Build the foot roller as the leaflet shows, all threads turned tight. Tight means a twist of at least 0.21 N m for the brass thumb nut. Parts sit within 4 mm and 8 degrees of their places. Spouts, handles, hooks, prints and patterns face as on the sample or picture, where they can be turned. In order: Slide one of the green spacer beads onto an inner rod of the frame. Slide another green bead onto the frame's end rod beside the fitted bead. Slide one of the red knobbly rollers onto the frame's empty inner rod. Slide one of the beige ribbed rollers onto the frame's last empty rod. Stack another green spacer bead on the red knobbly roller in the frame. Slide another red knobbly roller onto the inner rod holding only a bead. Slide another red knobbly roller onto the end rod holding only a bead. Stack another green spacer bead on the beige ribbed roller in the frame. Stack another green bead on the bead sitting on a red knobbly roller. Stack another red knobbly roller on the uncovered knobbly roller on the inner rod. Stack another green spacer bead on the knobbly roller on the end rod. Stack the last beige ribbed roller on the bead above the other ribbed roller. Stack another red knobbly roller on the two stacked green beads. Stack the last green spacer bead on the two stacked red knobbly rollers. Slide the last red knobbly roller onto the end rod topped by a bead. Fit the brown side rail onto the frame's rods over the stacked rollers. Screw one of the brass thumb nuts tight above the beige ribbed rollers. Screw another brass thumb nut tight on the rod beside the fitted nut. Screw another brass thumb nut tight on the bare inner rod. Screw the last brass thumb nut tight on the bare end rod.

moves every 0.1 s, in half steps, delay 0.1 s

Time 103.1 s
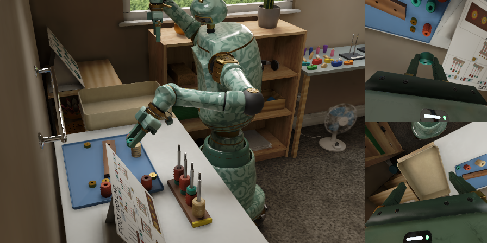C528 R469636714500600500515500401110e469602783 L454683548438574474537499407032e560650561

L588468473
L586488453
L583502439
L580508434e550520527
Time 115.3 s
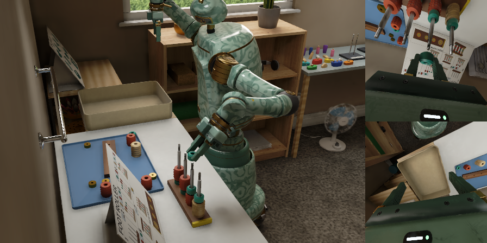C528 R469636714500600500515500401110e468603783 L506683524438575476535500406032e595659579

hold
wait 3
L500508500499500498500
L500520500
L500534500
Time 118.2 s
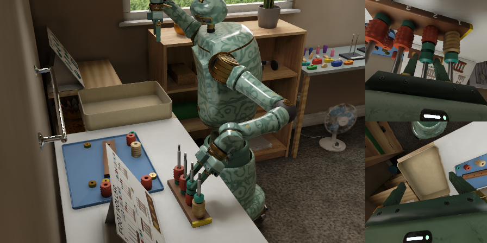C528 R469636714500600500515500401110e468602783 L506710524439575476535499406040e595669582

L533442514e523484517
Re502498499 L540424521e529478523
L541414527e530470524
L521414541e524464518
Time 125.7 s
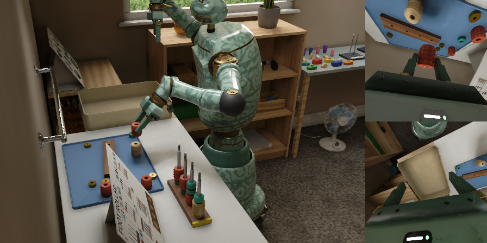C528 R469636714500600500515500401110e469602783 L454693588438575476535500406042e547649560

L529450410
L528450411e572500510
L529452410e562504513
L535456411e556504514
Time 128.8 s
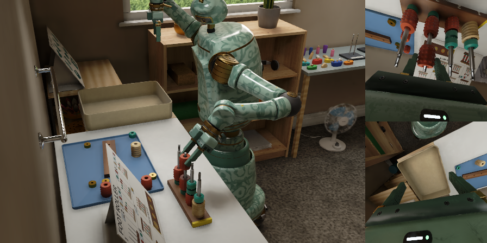C528 R469636714500600500515500401110e469602783 L500701538438575476535499406042e598664584

L501532502e499514503
L502518499
L500508500
hold
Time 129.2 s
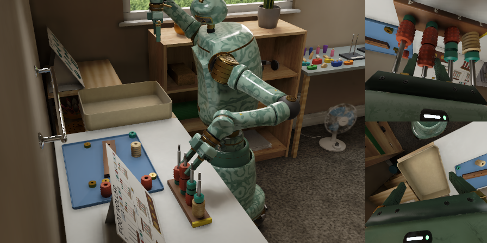C528 R469636714500600500515500401110e469602783 L500707538438575476535499406042e598666584

hold
hold
L502498499500500500510
L502498499500500500508
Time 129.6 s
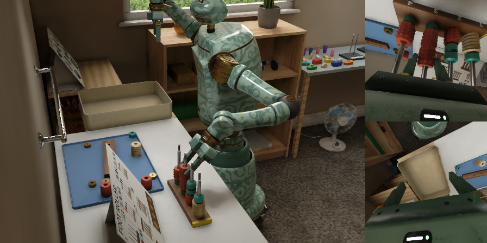C528 R469636714500600500515500401110e469602783 L500707538438575476535499406043e598666584

hold
L501500502
hold
hold
L500498500
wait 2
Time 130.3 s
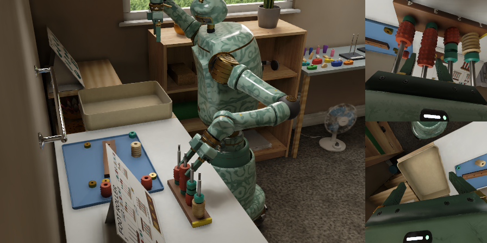C528 R469636714500600500515500401110e469602783 L500707538438575476535499406050e598666584

L500488500
L501474502
L501450502
L501428502e498474492
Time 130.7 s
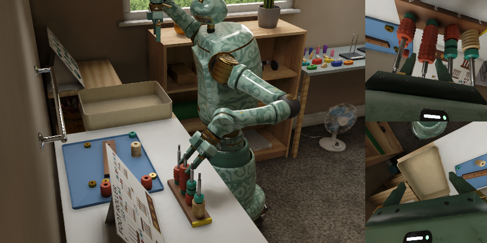C528 R469636714500600500515500401110e469602783 L500703538438575476535499407050e598665584

L498410504e497472490
L495402512e493468488
L486418540e491468489
L473442570e492470491
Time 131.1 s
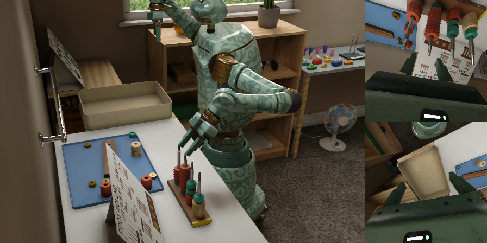C528 R469636714500600500515500401110e469602783 L499684540438575476536499407050e598659582

L465472589e492478491
L460496596500502500500e489482488
L452510594500506500500e473486476
L441516586500510500500e453490462
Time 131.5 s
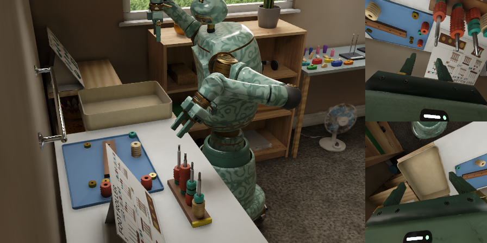C528 R469636714500600500515500401110e469602783 L490680562438575476534498406050e595653578

L425520570500516500500e432490449
L411526553501522502500e417494446
L403532539501530502500e408498451
L404534534500534500500
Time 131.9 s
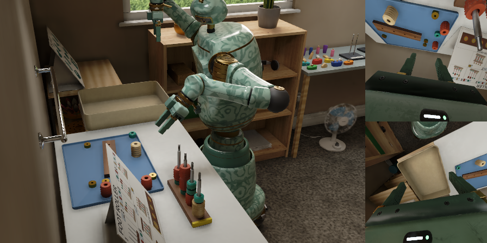C528 R469636714500600500515500401110e469602783 L474685573435575484522498402050e582651570

L415536541500536500500
L428538555500538500500
L442538568500538500500
L455538574501538502500
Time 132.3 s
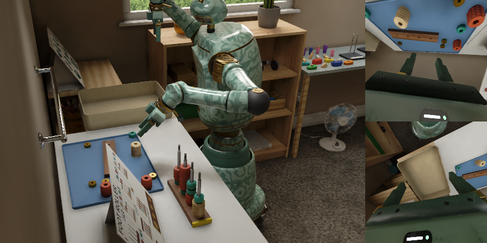C528 R469636714500600500515500401110e469602783 L456693584434575502495499400050e563650562

L467538581501538502500
L477538585501538502500
L481538589500538500500
L483538588500538500500
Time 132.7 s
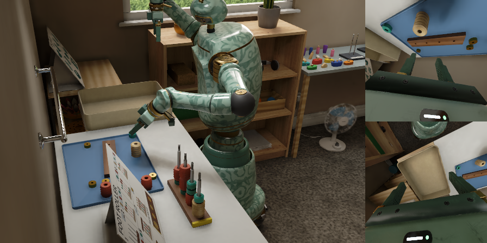C528 R469636714500600500515500401110e469602783 L449702602437575521467499406050e550650560

L486538589500538500500
L486536589500538500500e431508504
L486536589500538500500e424504508
L486536589501536502500
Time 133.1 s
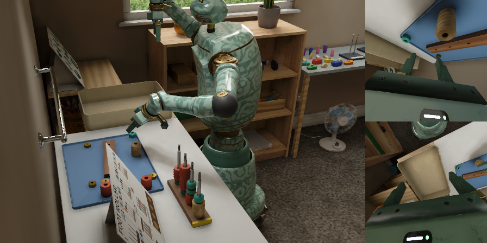C528 R469636714500600500515500401110e469602783 L446710621446575538441499419050e535652560

L486538589500536500500
L488538588500536500500
L488538580500532500500
L491536565500526500500
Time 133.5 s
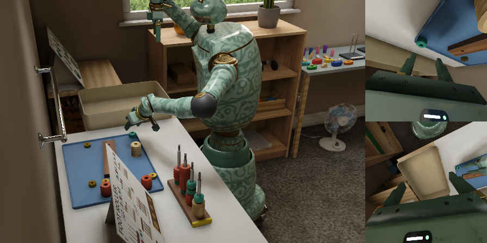C528 R469636714500600500515500401110e469602783 L442719640459575551422499438050e518655564

L495532540500516500500
L499524514500508500500
L502514503
hold
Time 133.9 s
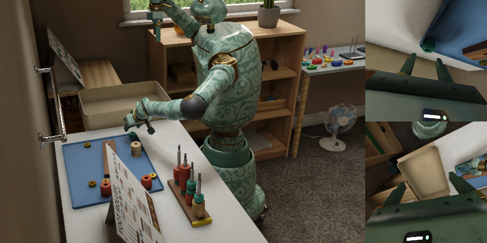C528 R469636714500600500515500401110e469602783 L441725648465575556415500447050e508659569

hold
hold
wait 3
L499506498
L499514498503498501500
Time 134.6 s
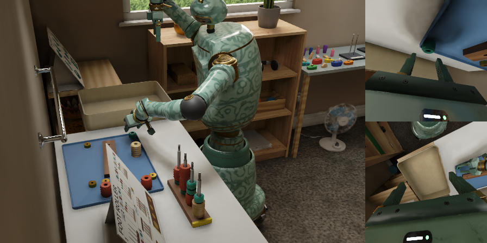C528 R469636714500600500515500401110e469602783 L441726647465575556415500447050e508659569

L502520499
L502520499
L500518500
L500512500
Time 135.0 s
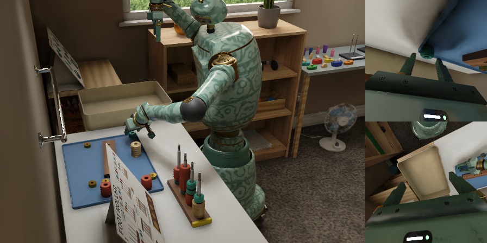C528 R469636714500600500515500401110e469602783 L441730647464574556416500446050e508661569

hold
hold
L500500500500500500460
L500500500500500500460
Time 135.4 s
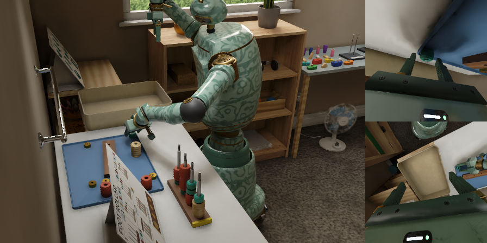C528 R469636714500600500515500401110e469602783 L441731647464574556416500446050e508662570

L501498502500500500460
L503498501500500500490
L500498500500500500490
L500500500500500500490
hold
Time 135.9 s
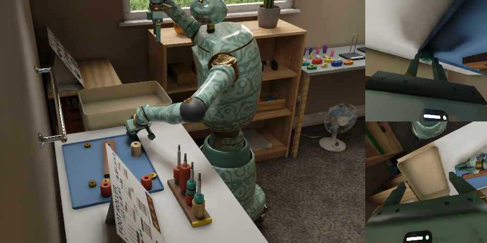C528 R469636714500600500515500401110e469602783 L441731647464574556416500446032e508662570

hold
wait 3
L503486501
L503472498498500501500
L506456483498494501500
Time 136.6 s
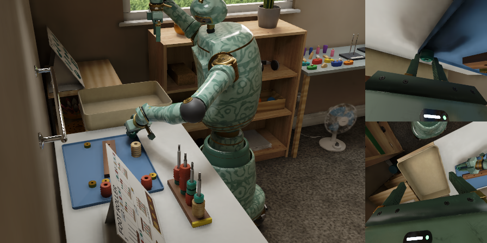C528 R469636714500600500515500401110e469602783 L441730647464574556416500446032e508662569

L512446461500486500500
L520446434500476500500
L528452411500468500500
L530456403500462500500
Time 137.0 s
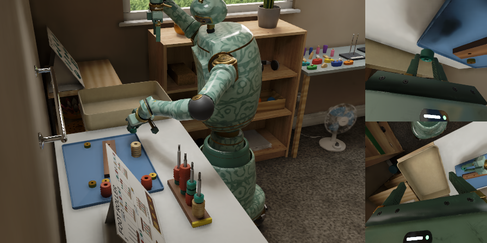C528 R469636714500600500515500401110e469602783 L444719636456575550424499435032e523655563

L530456403500462500500
L530456403500462500500
L532456402500462500500
L530456403500462500500
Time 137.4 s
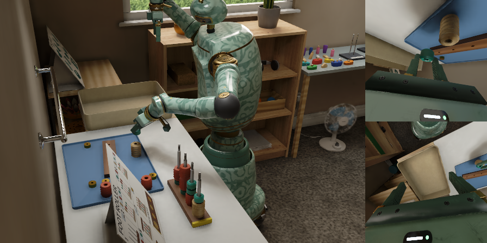C528 R469636714500600500515500401110e469602783 L450710618445575538443499418032e540652560

L529458401500462500500
L531458400500462500500
L534456402500462500500e575498515
L541454406499462498500e573506519
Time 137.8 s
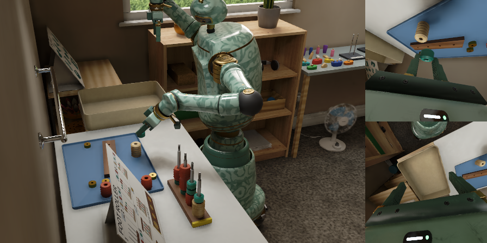C528 R469636714500600500515500401110e469602783 L457701596437575521468499405032e559650561

L549456412499462498500
L562456419500460500500
L573456431500462500500
L586458444500464500500e581502546
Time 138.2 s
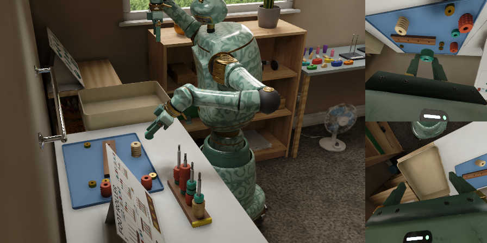C528 R469636714500600500515500401110e469602783 L470690575434575499501499400032e580650569

L593460457500466500500e586502555
L598464463499468498500e586500562
L593468461499470498500e577498562
L562480447500478500500e541500539
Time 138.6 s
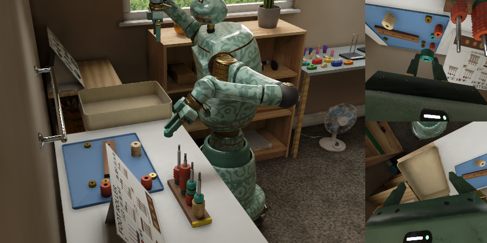C528 R469636714500600500515500401110e469602783 L490682565436575482526499403032e598650582

L524492433500486500500e508496509
L500500443e491498492
L494502465e489504488
L497500486
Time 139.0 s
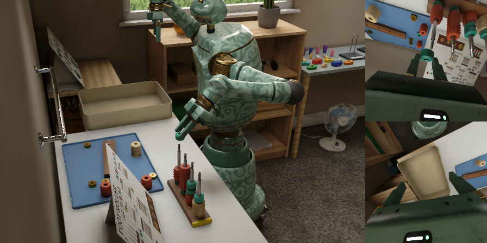C528 R469637714500600500515500401110e469602783 L495680554438575477534499406032e599650583

hold
L500500500499498498500
hold
L500498500500500500500
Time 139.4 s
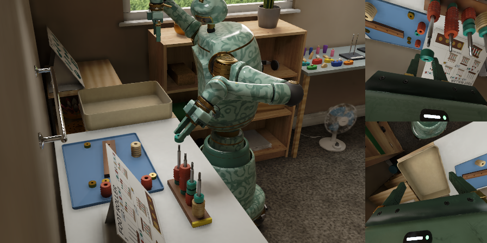C528 R469636714500600500515500401110e469602783 L495680552439575476535498406032e598650581

hold
hold
hold
L499508503
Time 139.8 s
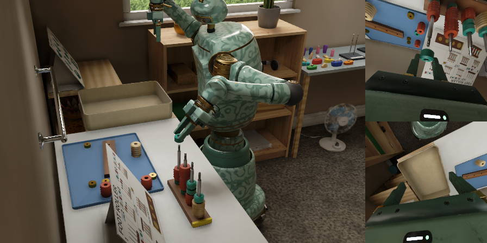C528 R469636714500600500515500401110e469602783 L495680552438575476535498406032e598650581

L499518503501500502500
L501532502
L501544502
L501550502e502518503
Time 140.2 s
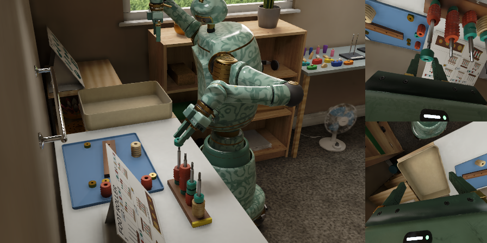C528 R469636714500600500515500401110e469602783 L494687552438575476535499406032e599652582

L503554501e503526505
L502564499e499522503
L500570500e498522501
L501560502e498520501
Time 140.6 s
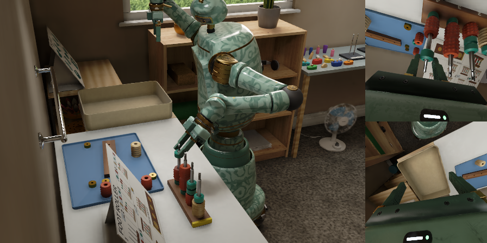C528 R469636714500600500515500401110e469602783 L495701552438575476535499406032e599657583

L501546502e498518501
L500530500e497512499
L500520500e496502498
Le499498498
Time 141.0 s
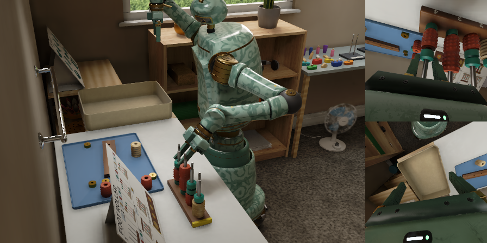C528 R469636714500600500515500401110e469602783 L495708552438575476535499406032e598659583

hold
hold
hold
L500500500500500500510
L501500502500500500508
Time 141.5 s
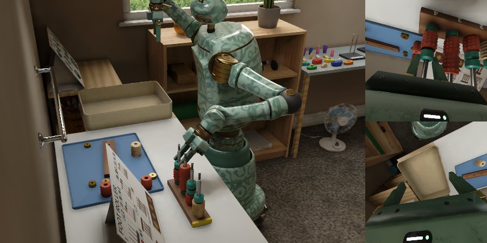C528 R469636714500600500515500401110e469602783 L495709553438575476535499406042e598659583

hold
hold
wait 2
L507490501
L514478504
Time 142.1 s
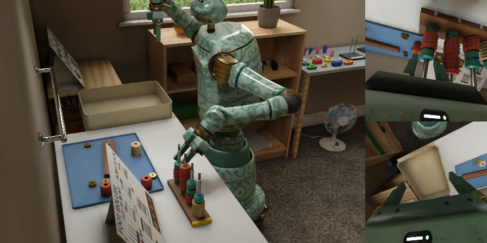C528 R469636714500600500515500401110e469602783 L495709553438575476535499406040e599659583

L526460509e524488523
L536442514e529480532
L544426521e537470541
L543416526500504500506e536464544
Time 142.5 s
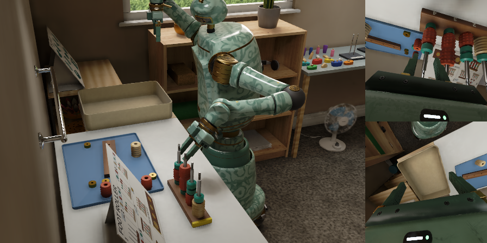C528 R469636714500600500515500401110e469602783 L500701554438575476535499406040e603656587

L515422538500510500500e520466523
L479440549500514500505e495472491
L443478549500518500500e466484457
L418512546501520502503e444496433
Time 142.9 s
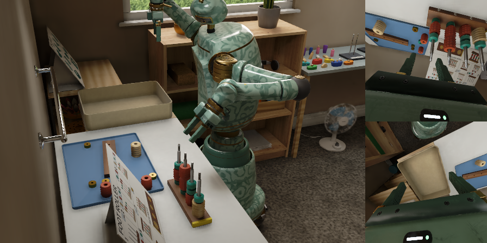C528 R469636714500600500515500401110e469602783 L503685562437575479530499404052e607649592

L409530547501520502500e431504427
L412532552500518500500e420504428
L416532559500518500500e417506434
L418532562500520500504e409506441
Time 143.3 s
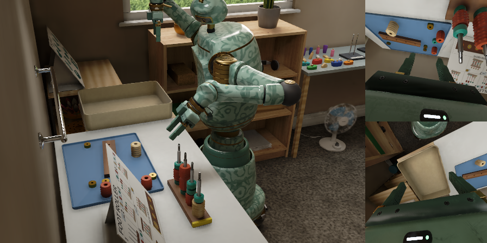C528 R469636714500600500515500401110e469602783 L485690572435575489516499401055e593649577

L420534566500520500500
L425534570501518502500
L430532574501518502500
L432534575500520500500
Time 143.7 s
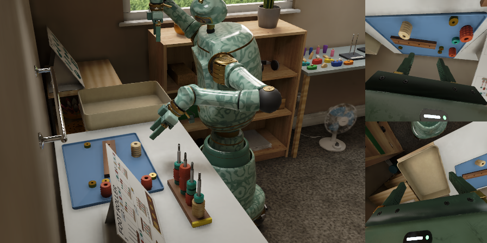C528 R469636714500600500515500401110e469602783 L465698589434575500500500400059e566650563

L434538574500518500500
L439542571500516500500
L455550555500514500500
L473558534499508503500
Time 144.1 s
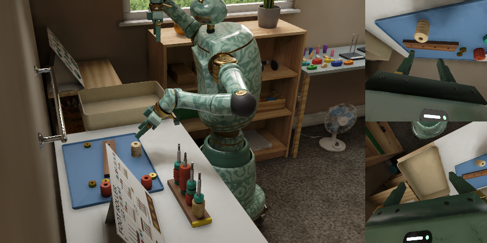C528 R469636714500600500515500401110e469602783 L453706603434575508488499401059e548651560

L487548517499504503500
L497532506500502500500
L502514499
L502504499
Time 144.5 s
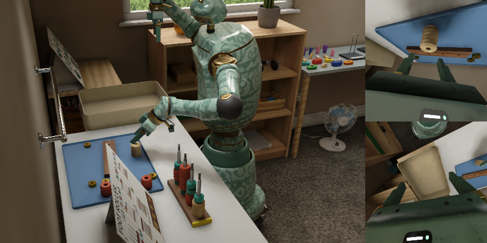C528 R469636714500600500515500401110e469602783 L449716607434575510484499401059e540654560

hold
hold
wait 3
L500506500
L500514500
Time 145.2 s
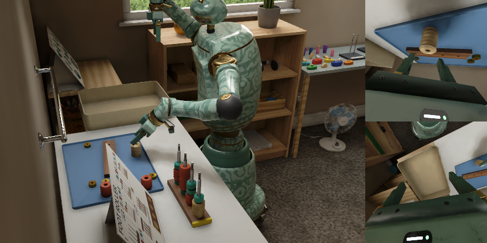C528 R469636714500600500515500401110e469602783 L449716607434575510484499401059e540654560

L500526500e491502500
L501536502e487502501
L500532500
L502526499
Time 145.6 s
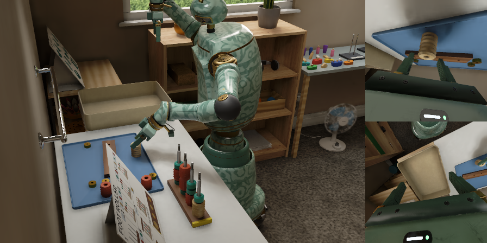C528 R469636714500600500515500401110e469602783 L448722607434575510484499401059e537655560

L503518501
L503512501
L500504500
hold
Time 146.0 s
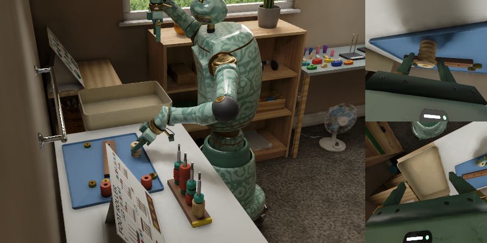C528 R469636714500600500515500401110e469602783 L449726607434575510484499401059e536656560

hold
L501498502500500500460
L501500502500500500460
L500500500500500500460
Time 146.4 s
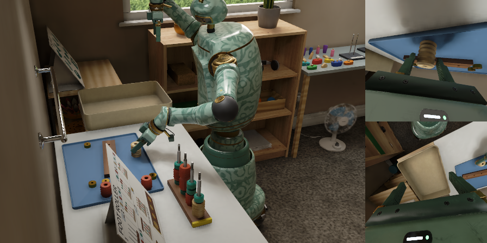C528 R469636714500600500515500401110e469602783 L448726607434575510484499401042e536656560

L502500499500500500490
L502500499500500500490
L502500499500500500490
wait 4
L501490502
L501478502
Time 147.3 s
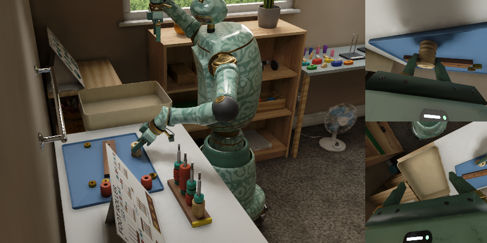C528 R469636714500600500515500401110e469602783 L449726607434575510484499401042e536656560

L505456493500496500500
L513438479500492500500
L524428461501488502500
L534428442501484502500
